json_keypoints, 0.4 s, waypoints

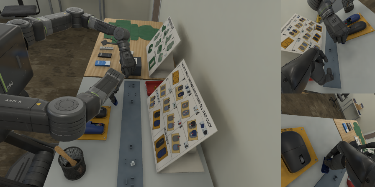R 440 129 837, 22 2 -98, -47 88 -8, 0, tips 15 39 125, 16 53 126, 7 44 67, -10 41 59, -22 40 53. L 496 270 892, -1 0 -100, -38 93 0, 11, tips 17 -28 107, 17 -65 108, 6 -44 74, -10 -40 66, -21 -40 59. Base. Camera 525 -576 1493, 6 76 -65, 100 -2 7
{"right": {"points": [414.3, 126.1, 953.7, 445.0, 120.0, 837.5, 435.7, 137.6, 835.8], "thumb": [15.4, 39.3, 124.6], "index": [16.3, 53.0, 126.0], "middle": [6.7, 43.8, 66.7], "ring": [-10.0, 41.4, 59.0], "little": [-21.6, 40.4, 53.4]}, "left": {"points": [497.0, 270.1, 1011.9, 490.5, 284.4, 891.9, 502.2, 255.5, 891.9], "thumb": [16.9, -28.5, 106.5], "index": [17.4, -65.5, 108.1], "middle": [6.5, -43.9, 74.0], "ring": [-9.7, -40.4, 65.6], "little": [-21.1, -39.6, 59.1]}, "base": [0.0, 0.0, 0.000]}

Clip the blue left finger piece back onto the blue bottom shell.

{"right": {"points": [392.1, 116.1, 944.3, 442.8, 132.3, 836.2, 429.9, 147.5, 834.3], "thumb": [16.5, 46.4, 122.5], "index": [17.5, 45.9, 123.4], "middle": [6.6, 43.8, 66.6], "ring": [-10.5, 40.9, 59.7], "little": [-21.3, 40.4, 53.3]}, "left": {"points": [497.0, 270.0, 1011.8, 490.5, 284.2, 891.8, 502.2, 255.5, 891.8], "thumb": [16.9, -28.7, 106.5], "index": [17.2, -65.3, 108.0], "middle": [6.5, -43.9, 74.2], "ring": [-9.8, -41.3, 64.5], "little": [-21.7, -39.7, 58.5]}, "base": [0.3, -0.1, 0.000]}
